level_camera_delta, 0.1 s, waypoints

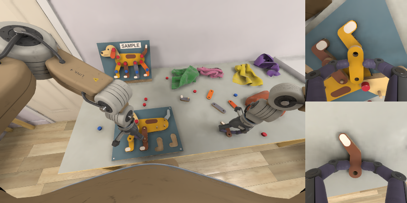R 414 558 198, 0 100 0, 98 0 -19, 19, tips 0 -19 128, 0 16 127. L -102 518 167, 1 100 1, -91 0 41, 23, tips 0 20 129, 0 -20 130. Base. Head 0 53. Camera 555, 0 80 59, 100 0 0

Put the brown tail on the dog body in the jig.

R500500500500500500485t500512495i500484492 L500504499501499500486t500489495i500517492 B500500499 E501500
